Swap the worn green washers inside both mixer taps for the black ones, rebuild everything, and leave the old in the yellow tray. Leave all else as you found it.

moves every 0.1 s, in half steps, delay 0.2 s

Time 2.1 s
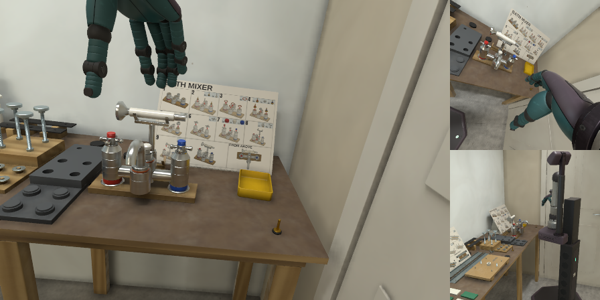C522 R473519335500600500530500595096t515488623i521606624m504606625r487607622l472604602e386440294

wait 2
Ri501500500r500489501l500498501
Ri502500500m501500500r500458494l502476507
Ri502500500m502500500r502437467l506446496
Rm502500500r503451448l507440468
Rl505463455
Rl501490466
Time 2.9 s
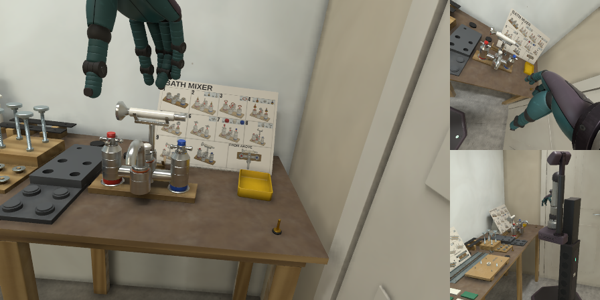C522 R473519335500600500530500595096t515488623i523605624m505606625r489549601l476561605e386440294

Rl500500486
Rr500500495l500501494
B499496500
B497484500
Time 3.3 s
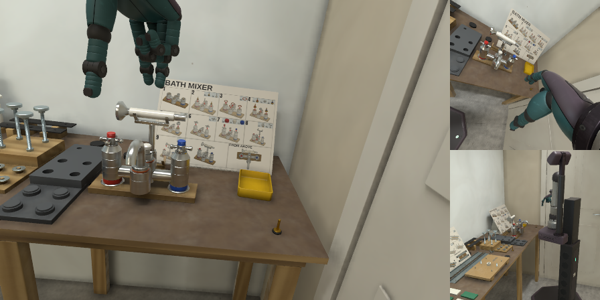C522 R473519335500600500530500595096t515488623i523606624m506606625r490540570l478538563e386440294

B494468501
B492454501
B490445501
B489441500
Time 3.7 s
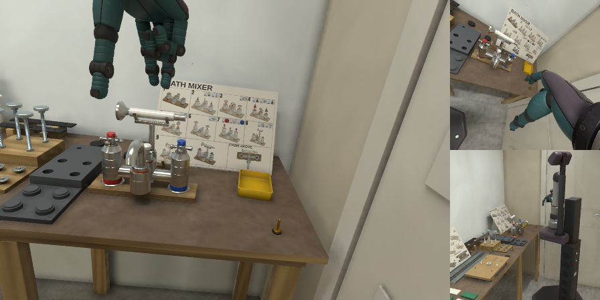C522 R480519332500600500530500595096t515488623i523606624m506606625r490540566l479539560e396440288

B489442501
B490448501
B492459501
B495474500
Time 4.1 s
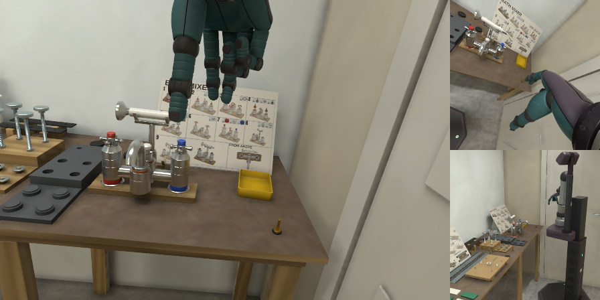C522 R502519320500600500530500595096t515488623i523606624m506606625r490540566l479539560e417440277

B498489500
hold
hold
hold
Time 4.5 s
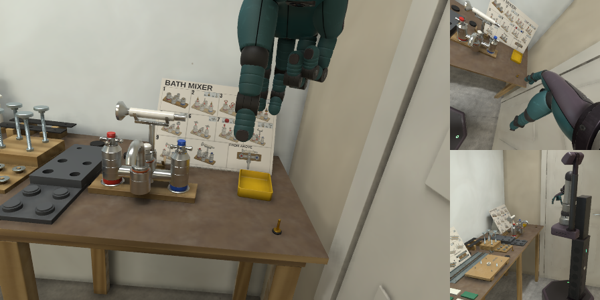C522 R511519316500600500530500595096t515488623i523606624m506606625r490540566l479539560e423440273

hold
hold
hold
hold
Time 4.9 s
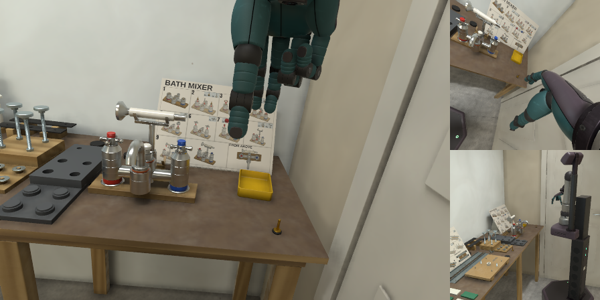C522 R510519316500600500530500595096t515488623i523606624m506606625r490540566l479539560e423440274

hold
R500510500e500510500
R500524500e500526500
R500544500e500542500
R501562498e504552501
R501568498e504556501
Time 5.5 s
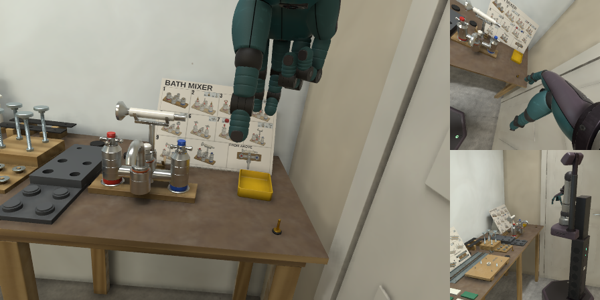C522 R510521316500600500530500595096t515488623i523606624m506606625r490540566l479539560e423443274

R501566498e502558501
R500560500e500558500
R500558500e500558500
R500558500e500558500
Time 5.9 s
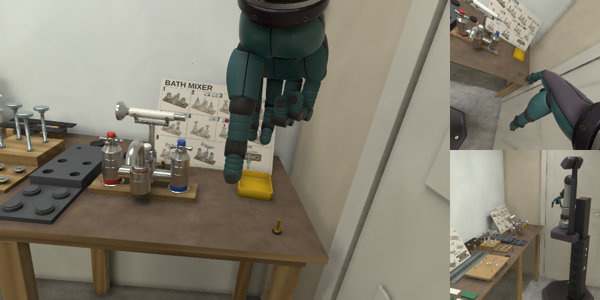C522 R510531316500600500530500595096t515488623i523606624m506606625r490540566l479539560e424452274

R500558500e500558500
R500550500e496558499
R500536500e494550498
hold
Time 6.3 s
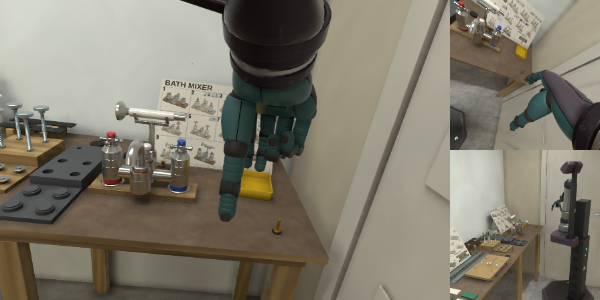C522 R510540316500600500530500595096t515488623i523606624m506606625r490540566l479539560e424461274

hold
hold
hold
R490506535504504499500t500505501i500493501m500494500
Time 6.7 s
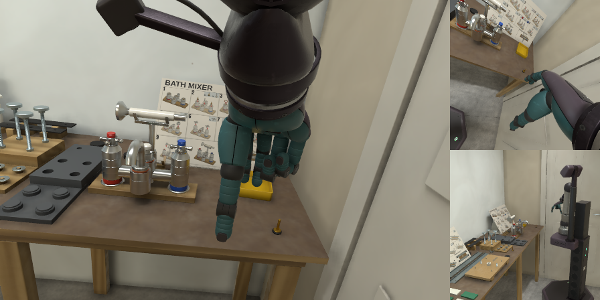C522 R510543316500600500530500595096t515488623i523606624m506606625r490540566l479539560e423465274

R478512575508510501500t500512501i500485501m500488500
R464520621509516503500t500513501i501486501m500488500
R455524650509520505500t500513500i501489500m500488500
R451528667506524506500t500512500i500489500m500488500
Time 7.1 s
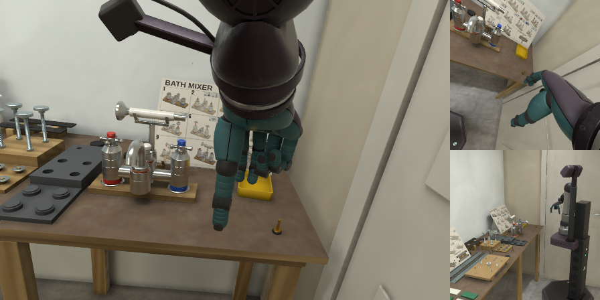C522 R507545325499600503534498594080t515499624i523592626m506595625r490540566l479539560e422465273

R449528675506524506500t500513500i500489500m500488500
R447528679506524508500t500513500i500489500m500488500
R447528679506524506500t500504500i500498500m500498500
R447528679506524506500t501517497i499491498m500492498r500501498l500500498
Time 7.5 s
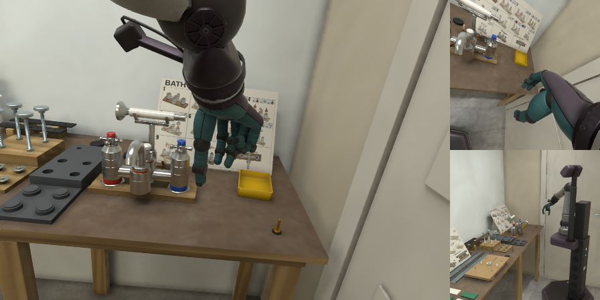C522 R500549351496600505545497589050t515514624i524578626m506581625r490540566l479539560e428464274

R447528681508524507500t500502500i500497500m500495500r500501500l501500500
R446526682508524507500t500502500m500498500
R446526682510524508500t501514497i499492499m500492498r500500499l500500499
R447526681509524505500t500498500i500501500m500499500r500499500l499500500
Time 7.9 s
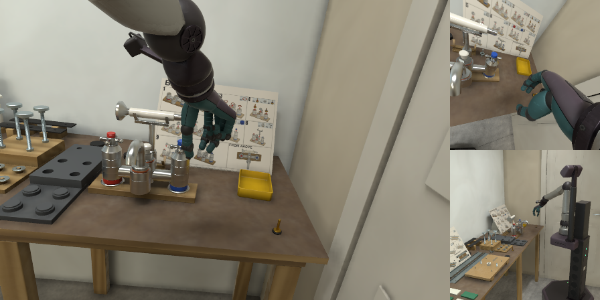C522 R492554379493599508557497582038t515521624i524574625m506575625r490541566l479539560e441464283

R449526675509524505500m500501501l500500501
R455524652507522505500t499490502r500500501l500500501
R465520623506518502500
R477512577504512501500
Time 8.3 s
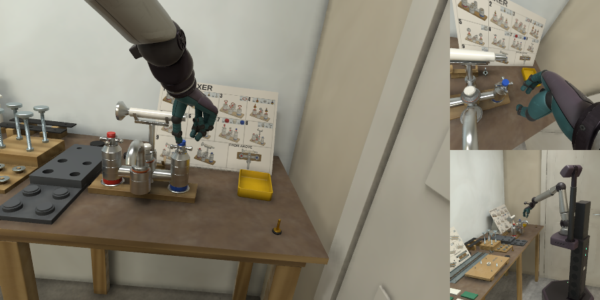C522 R484558406490599513566497575038t515521624i524574625m506574625r490540566l479539560e448468302

hold
hold
hold
hold
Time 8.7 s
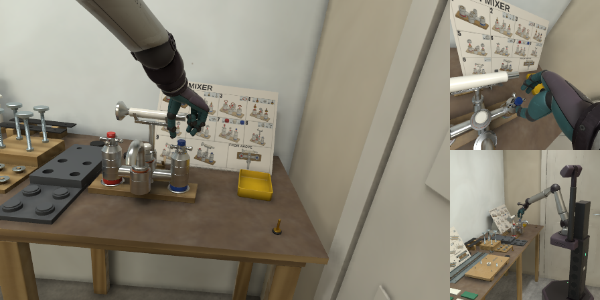C522 R481560416490598515570496571040t515519625i524574625m506574625r490540566l478539560e447471310

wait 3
R501498496
hold
hold
R501510498496500494500t500506499i500498499m500498499
R498520499491500490500t501520496i499491499m500491498r500500498l501500498
R497530501488500487500t500507499i500497500m500497499r499500500l501500500
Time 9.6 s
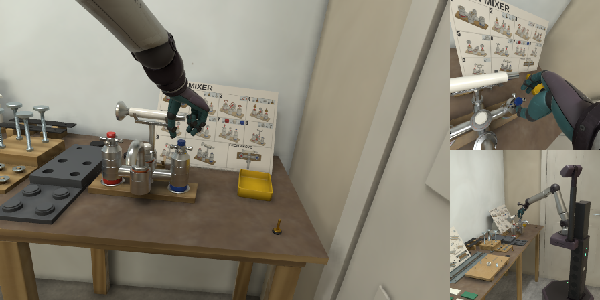C522 R481560416491598515570496571039t515520624i524574625m506574625r490540566l478539560e447471310

R497528501488500487500t502518495i499490498m500491497r500500498l500500498
R498524499491500490500t500491502i501502500m500502501r500500501l500500501
R501516498494500494500i501503501
R501514498t499485503
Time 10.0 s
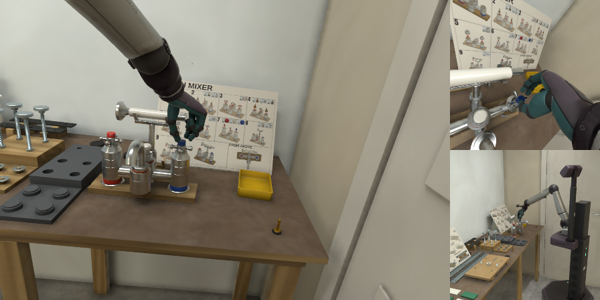C522 R481564416497600508570496571015t516536621i523565624m506566623r490540565l479539558e445472314

Rt499490502
Rt500498500
Rt500501500
Rt500502500
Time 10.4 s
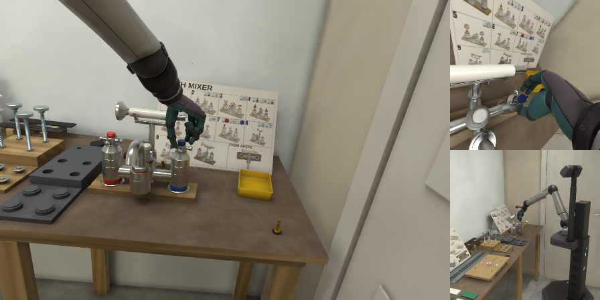C522 R481566416499600507570496571033t515523625i524571625m506570625r490540566l479539560e445473315

hold
Rt500506500i500494500m500496500
hold
Rt500505500i500494500m500496501
Rt500505500i500494500m500496501
Rt500504500i500494500m500495500
Rt500500499i500494500m500494500
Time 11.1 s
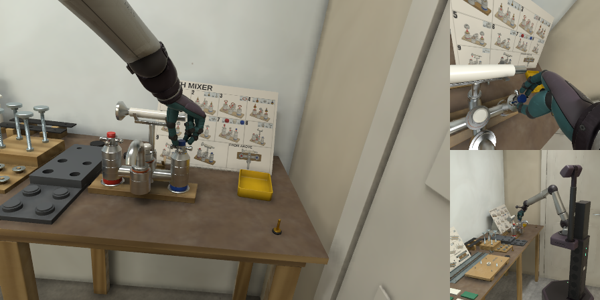C522 R481566416499600507570496572022t515528625i524564626m506566626r490540566l479539560e445473315

Rt500499500i500494500m500494500
Ri499499500m500494500
Rt500501500i499498499m500499499
Rt501511497i498493497m500496497r500500499l500500499
